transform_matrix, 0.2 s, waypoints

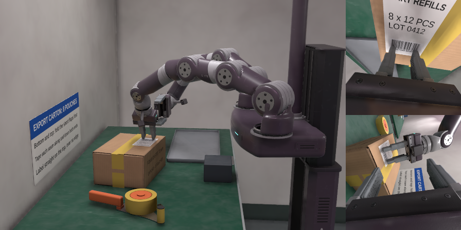R 430 -376 221, 27 96 -11, 3 10 99, 94. L 469 -256 152, -12 -40 -91, 96 -28 0, 34. Base. Camera 382 1504 658, -1 -97 -23, -100 1 0
right matrix: -0.962 0.028 0.272 0.430 0.273 0.101 0.957 -0.376 0.000 0.994 -0.105 0.221; gripper: 0.094
left matrix: 0.254 0.960 -0.115 0.469 0.874 -0.279 -0.398 -0.256 -0.415 0.000 -0.910 0.152; gripper: 0.034
base: 0.000 0.000 0.000

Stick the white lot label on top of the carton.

right matrix: -0.962 0.027 0.272 0.431 0.273 0.100 0.957 -0.376 -0.001 0.995 -0.104 0.220
left matrix: 0.254 0.960 -0.118 0.469 0.873 -0.279 -0.399 -0.256 -0.416 -0.001 -0.909 0.147
